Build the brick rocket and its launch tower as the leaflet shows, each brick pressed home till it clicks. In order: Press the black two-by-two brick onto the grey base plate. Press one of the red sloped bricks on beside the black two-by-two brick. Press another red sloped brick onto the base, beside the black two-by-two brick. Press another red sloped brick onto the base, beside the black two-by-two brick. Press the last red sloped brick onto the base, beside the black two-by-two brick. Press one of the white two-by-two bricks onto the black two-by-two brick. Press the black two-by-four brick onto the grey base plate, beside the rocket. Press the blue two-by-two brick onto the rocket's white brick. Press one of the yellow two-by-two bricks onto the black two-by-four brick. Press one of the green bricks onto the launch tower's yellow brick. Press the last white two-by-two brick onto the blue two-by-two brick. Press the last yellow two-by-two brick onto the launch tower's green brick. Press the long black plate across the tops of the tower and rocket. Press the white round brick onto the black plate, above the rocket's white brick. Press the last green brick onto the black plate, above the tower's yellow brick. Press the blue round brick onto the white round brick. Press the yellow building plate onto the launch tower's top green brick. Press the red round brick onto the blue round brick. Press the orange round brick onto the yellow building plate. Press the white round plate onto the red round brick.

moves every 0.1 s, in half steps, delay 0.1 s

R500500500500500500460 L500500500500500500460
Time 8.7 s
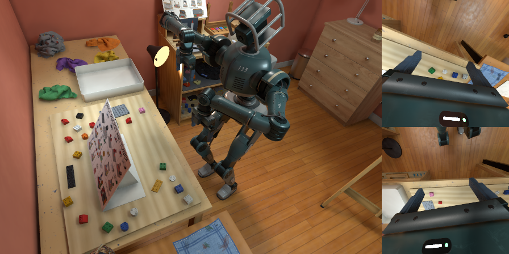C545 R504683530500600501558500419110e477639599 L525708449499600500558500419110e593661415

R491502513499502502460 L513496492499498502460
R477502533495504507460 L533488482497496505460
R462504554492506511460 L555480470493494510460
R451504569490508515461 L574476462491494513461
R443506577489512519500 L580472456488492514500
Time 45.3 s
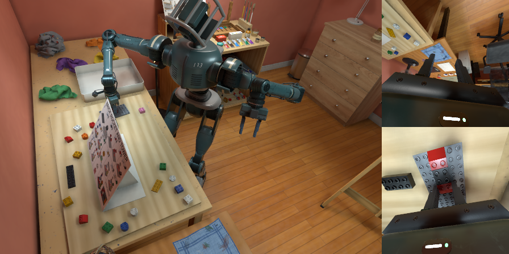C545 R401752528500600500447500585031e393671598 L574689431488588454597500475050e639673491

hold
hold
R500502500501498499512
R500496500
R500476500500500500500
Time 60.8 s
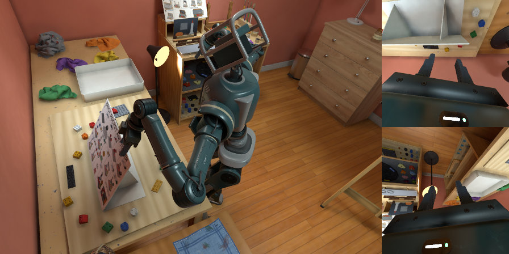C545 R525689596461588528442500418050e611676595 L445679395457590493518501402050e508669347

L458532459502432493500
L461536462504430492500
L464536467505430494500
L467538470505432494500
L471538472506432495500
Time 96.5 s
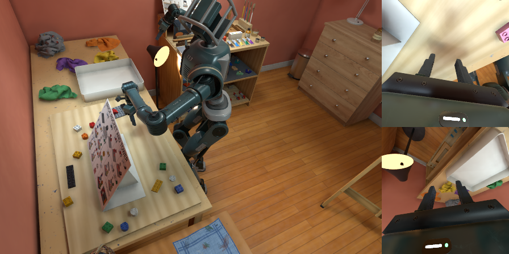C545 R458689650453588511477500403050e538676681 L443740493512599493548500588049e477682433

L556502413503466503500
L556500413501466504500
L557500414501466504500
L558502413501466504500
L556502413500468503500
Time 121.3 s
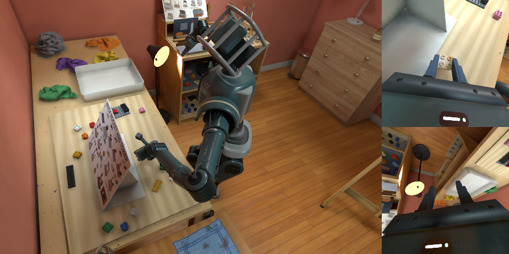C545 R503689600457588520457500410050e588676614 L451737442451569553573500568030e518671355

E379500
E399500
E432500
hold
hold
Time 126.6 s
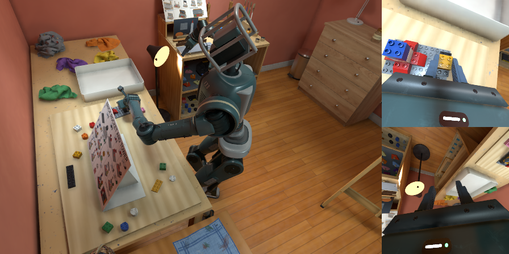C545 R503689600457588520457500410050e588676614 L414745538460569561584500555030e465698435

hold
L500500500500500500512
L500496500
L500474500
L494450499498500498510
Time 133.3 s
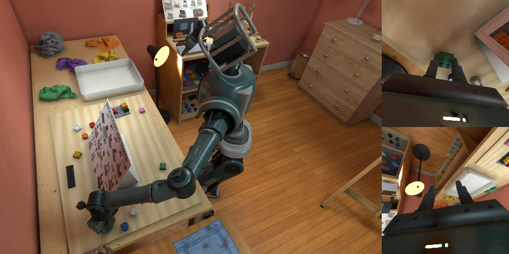C545 R503689600457588520457500410050e588676614 L431753353500600501550499587030e503678361

L494428509500522500500
L488420521500532500500
L485418529500536498500
L483418538500536498500
L481416550500536500500
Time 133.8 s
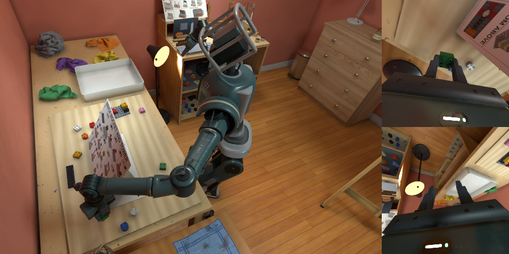C545 R503689600457588521457500410050e588676614 L428732358500600500570499571030e504674360

L480416557500536500500
L482418563500536500500e474482513
L484420566500534500500e470480514
L489424571500534500500e470484516
L492428575500534498500e468486523
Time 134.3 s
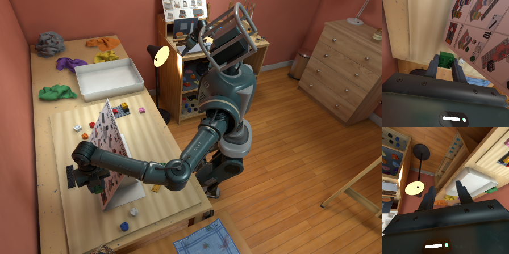C545 R503689600457588521457500410050e588675614 L424709374500600500590500544030e498670363

L495430578500534498500e464482525
L498434582502534500500
L502438585502534500500
L505442589500532500500e470468526
L507450590500532500500e476454525
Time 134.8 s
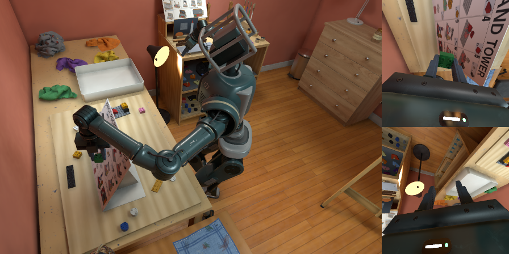C545 R503689600457588521457500410050e588676614 L423691397500600500599500513030e489665369

L510454594502532500500e479452527
L513462597502534500500e477450531
L515468599500534500500e480446534
L518476602500532500500e481448538
L520484604502530500500e479462539
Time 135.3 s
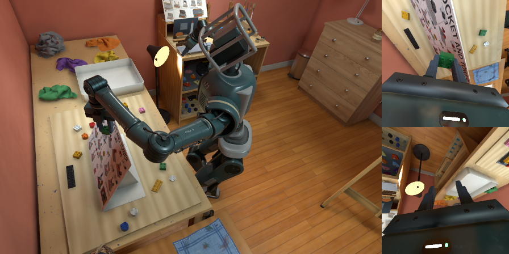C545 R503689600457588521457500410050e588676614 L427680423500600499598500481030e483652377

L522494604502530500500
L522504602502530500500
L520512602500530498500
L520520602500528500500
L519530600500526500500
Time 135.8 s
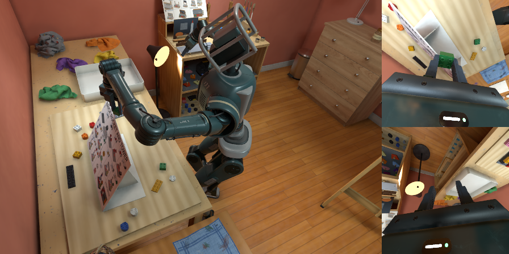C545 R503689600457588521457500410050e588676614 L433680452500600499589499454030e475646390

L521534596502526500500e472500556
L519542596502526500500e473502560
L518546592502524500500
L516554591500524500500
L513556589500524502500
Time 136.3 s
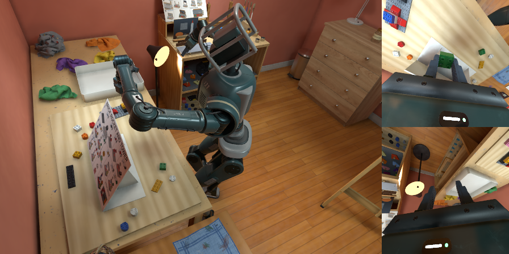C545 R503689600457588521457500410050e588676614 L438691478501600500575499434030e466647407

L512560585502522502500
L512564583502522500500
L510568582500522500500
L509570578500522500500
L507572576502522502500
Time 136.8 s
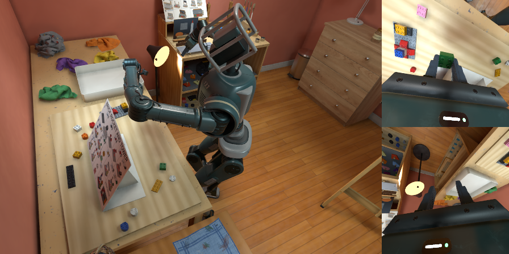C545 R503689600457588521457500410050e588676614 L441709501500600499560499420030e461654426

L506574574502522502500
L503572569500522500500
L502564561500522500500
L501546547502520502500
L500528531502516502500
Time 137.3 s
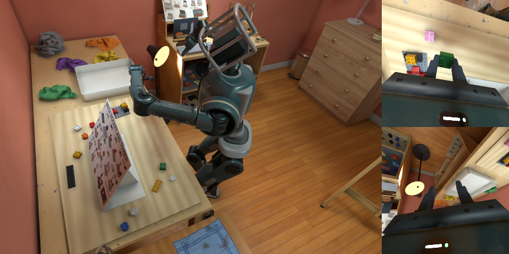C545 R503689600457588521457500410050e588676614 L443728520501600499542499409030e461665446

L500512512500510500500
hold
hold
hold
hold
B501499501
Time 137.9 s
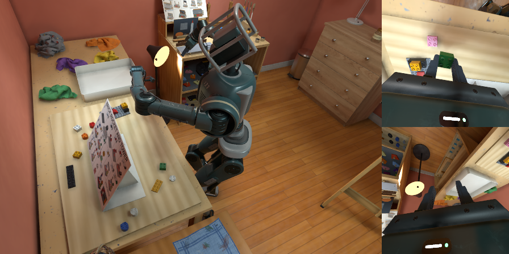C545 R503689600457588520457500410050e588676614 L443730522500600500536500407030e462667450

B504494505
B509488510
B513481515
L498502502 B517476519
B520471522
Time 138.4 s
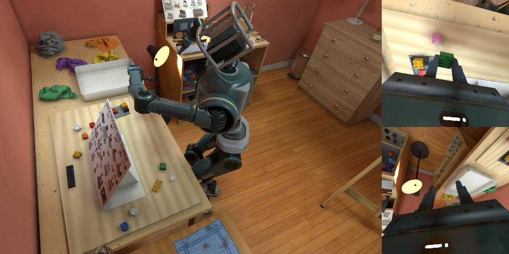C545 R496689605456588519460500408050e582676620 L438730525500600500539500408030e461667452

B523468525
B524467527
B525467527
B524468526
B522469525
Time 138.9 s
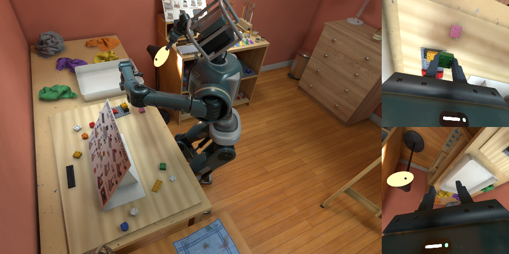C545 R475689617455588515469500405050e560676640 L425730532500600500548500412030e455667462

B519473522
B516477519
B512483514
B508489509
hold
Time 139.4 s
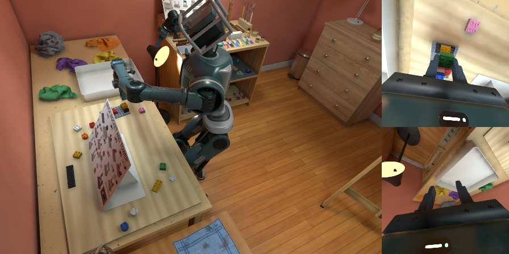C545 R458689625454588511476500403050e540676655 L415730537501600500554500416030e449667469

hold
hold
hold
hold
hold
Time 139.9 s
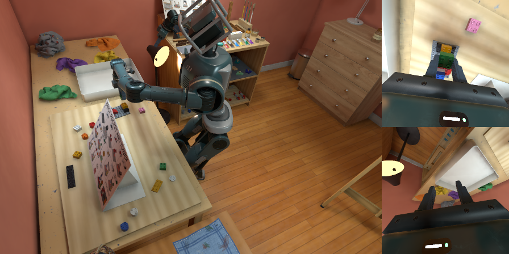C545 R458689625454588511476500403050e539676656 L415730537500600500554500416030e449667470

hold
L500516500
L498532502
L498536502
L500530502
L500516500
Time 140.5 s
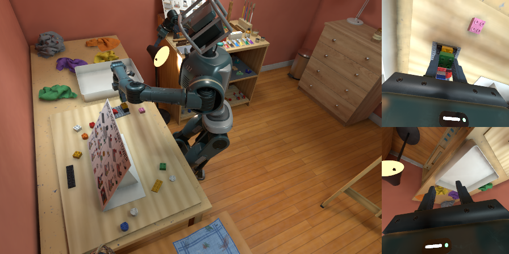C545 R458689625454588511476500403050e538676656 L415735537501600500554500416030e449670471

hold
hold
L500500500
L500502500
L502506498
L502510494
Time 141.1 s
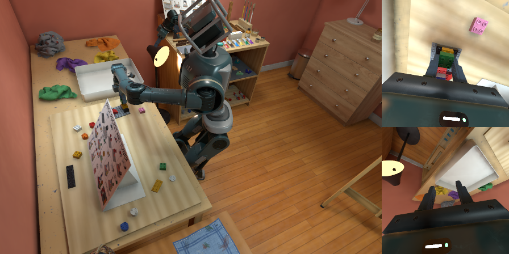C545 R458689625454588511476500403050e538676656 L415738537500600500554500416030e449671471

L502510494
L500510498
L500508500
L500508500
L500510500500498500500
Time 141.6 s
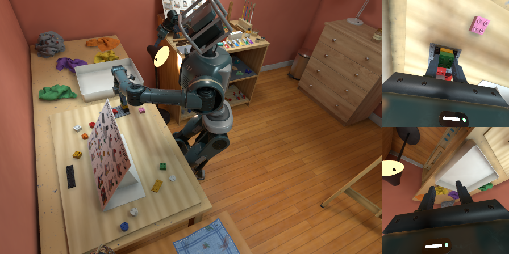C545 R458689625454588511476500403050e538676656 L415740536500600500554500416030e449673470

L500514500
L502518500
L504522498500500498500
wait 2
L502512500
L500504500
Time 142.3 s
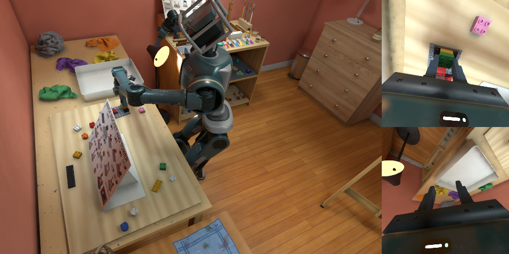C545 R458689625454588511476500403050e539676656 L415742536500600500555500417030e449674470

hold
hold
L500502500500500500512
R498498502 L500496500
R498492508500506498500 L500474500
R498484514498514496500 L502448496500500500510
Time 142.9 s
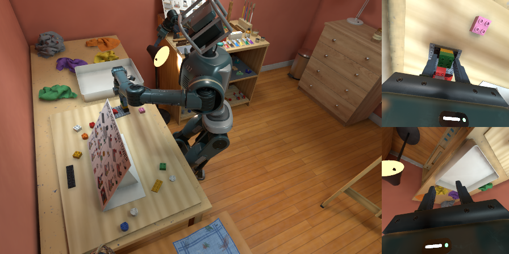C545 R458689626454588511476500403050e538676656 L415741536500600500555500417043e449673470

R496478518498522494500 L510434474498502504500
R494474522498526492500 L521432448496504506500
R494472522496528492500 L527438428496506506500
R494472522496530492500 L533446418494506508500
R494474522496526492500 L535452413494506508500
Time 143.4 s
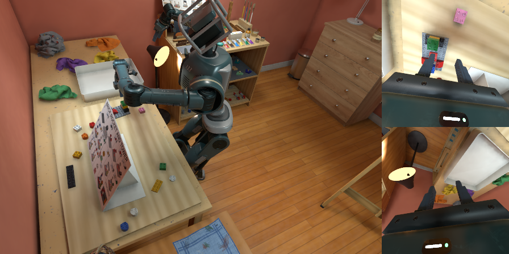C545 R456682631463591518455500411050e531671657 L420724524495600498552500415050e449663458

R494478520496522494500 L535454413494508508500
R496482516498518496500 L535456413494508508500
R496488514498512498500 L535456411494508510500
R496494510500506498500 L535456411494508510500
L535458411492508510500
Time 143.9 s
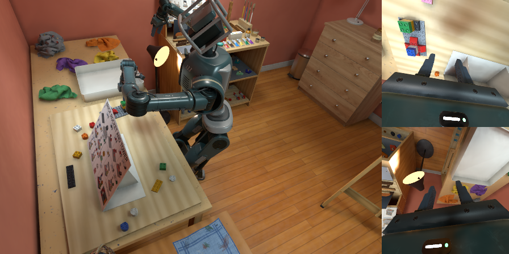C545 R455677636471593521440500420050e524668658 L429711500485599493546501411050e457654434

R500500500 L535460411494508510500e559474421
L535462409494506510500e565482421
L537464409494508510500e573492421
L537468409494508510500
L535470409494508512500
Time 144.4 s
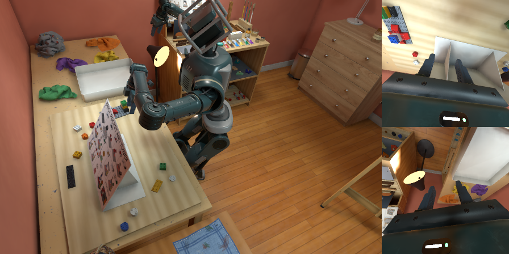C545 R455677636471593522440500420050e523667658 L439701476474596490539501408050e474650412

L535470409494508512500
L537472407494508510500
L537476407496508510500
L537478407496506510500
L537478407496506510500
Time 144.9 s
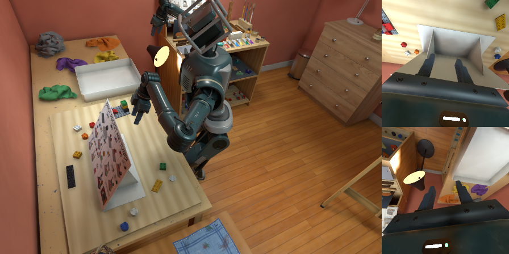C545 R455677636471593522440500420050e523668658 L449693450463592488532501405050e501656393

L537480409496506510500
L535482409496506508500
L533484414496504508500
L531488422498504506500e582556509
L525498440e564544509
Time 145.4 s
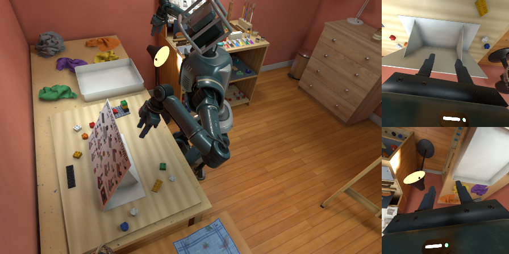C545 R455677636471593522440500420050e523668658 L459688426454588487527500404050e533671388

L517510460e542528509
L508510480
hold
hold
L500500500
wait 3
R502500498
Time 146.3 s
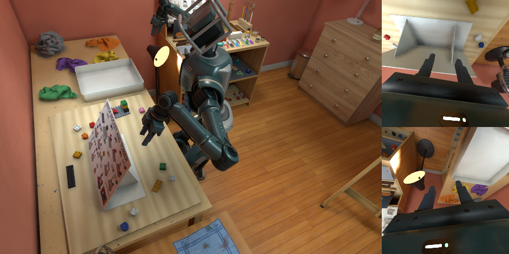C545 R455677636471593522440500420050e523668658 L462689418454588487527500404050e543678390

hold
hold
hold
B500500502
B500500507
B500499515
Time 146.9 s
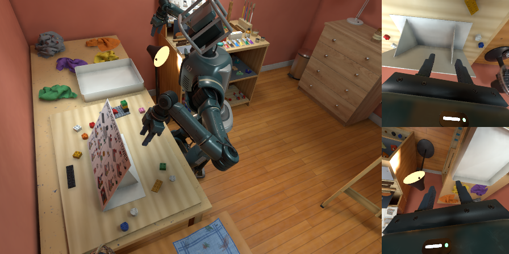C545 R455677635471593522441500420050e523668658 L462689418454588487527500404050e543678390

B500498524
B500498532
B500498539
R500500500 B500497546
B501496553
